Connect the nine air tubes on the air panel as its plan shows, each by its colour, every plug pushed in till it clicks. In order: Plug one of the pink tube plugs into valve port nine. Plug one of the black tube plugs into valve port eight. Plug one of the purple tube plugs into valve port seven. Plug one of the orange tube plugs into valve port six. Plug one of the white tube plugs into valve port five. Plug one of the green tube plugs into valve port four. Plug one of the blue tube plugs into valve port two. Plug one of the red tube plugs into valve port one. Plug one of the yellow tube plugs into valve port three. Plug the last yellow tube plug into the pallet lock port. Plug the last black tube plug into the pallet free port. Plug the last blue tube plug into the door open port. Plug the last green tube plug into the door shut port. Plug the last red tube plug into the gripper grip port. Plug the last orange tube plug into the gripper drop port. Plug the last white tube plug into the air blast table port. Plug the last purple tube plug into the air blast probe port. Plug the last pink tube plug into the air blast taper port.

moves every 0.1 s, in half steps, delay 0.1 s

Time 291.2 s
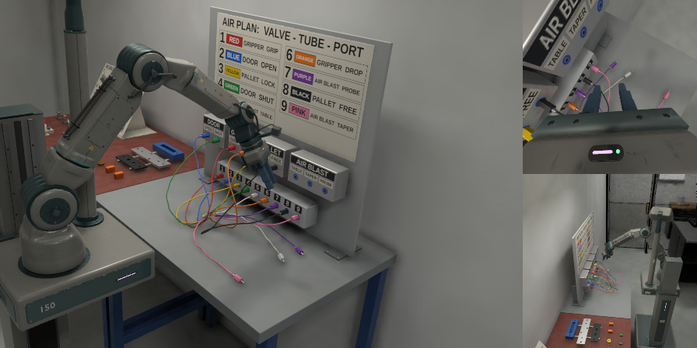C524 R523662589548587488475500403033e435569544

R530556451500540500500
R526562456501540498500
R520568460501538498500
R516572467500538500500
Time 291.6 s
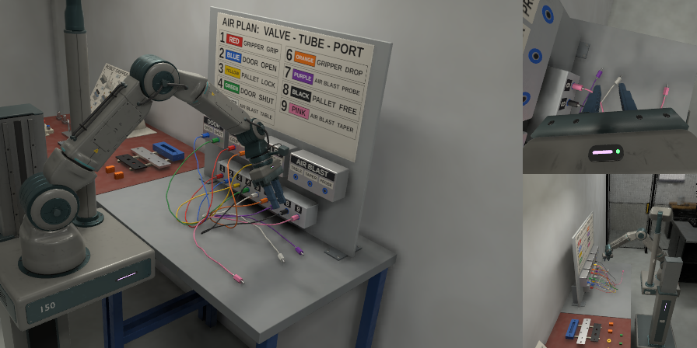C524 R529673578543587475449500414033e442576549

R514580473500536500500
R512586477500532500500
R509580480500522500500
R510568484500512500500
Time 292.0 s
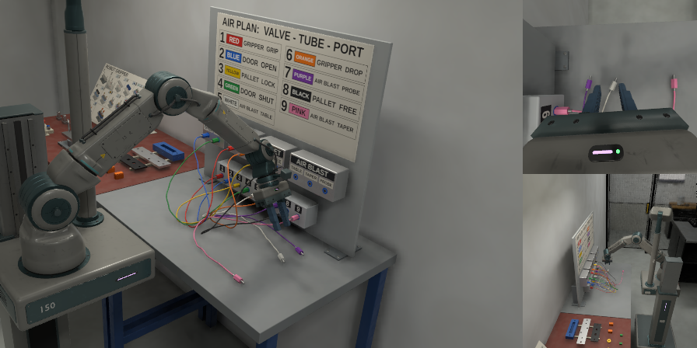C524 R532689572535587465429500429033e449587555

R506550487
R505534493
R501516498
hold
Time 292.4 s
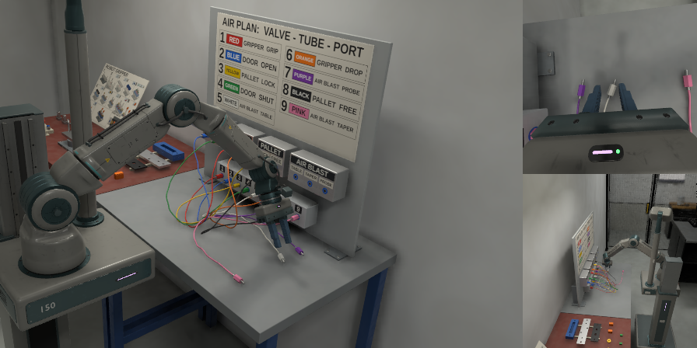C524 R533700570533587463426500433033e453594557

R500500500
hold
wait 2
R498510499500500500503
R497522497
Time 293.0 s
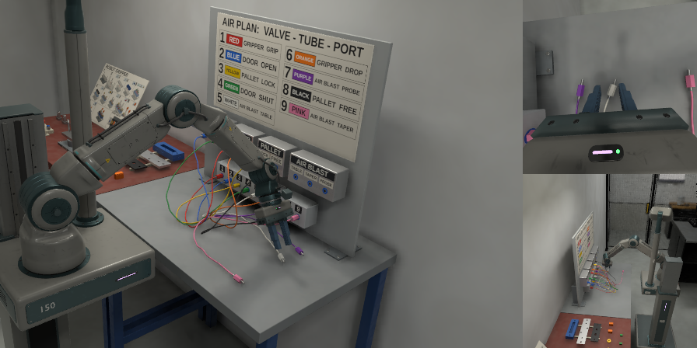C524 R533701570533587463426500433033e454594557

R497536497500502500500
R498538499e511522504
R500534500
R501524498
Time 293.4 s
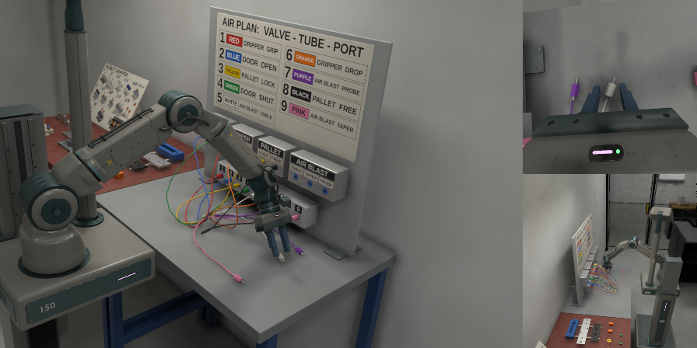C524 R533708569533587462425500434036e455598559

R500516500
R498510499
R500506500
R500506500
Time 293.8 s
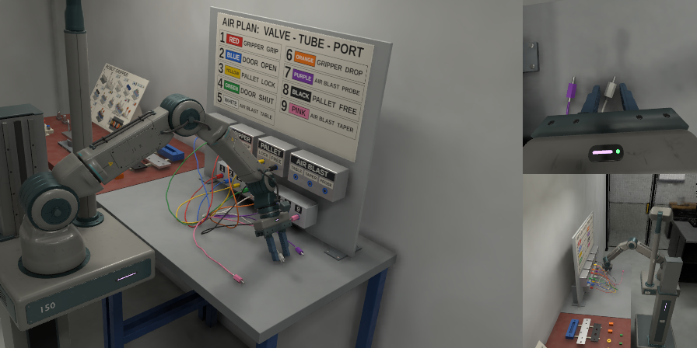C524 R533711569533587463425500434036e456600559

hold
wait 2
R500504500500500500464
hold
hold
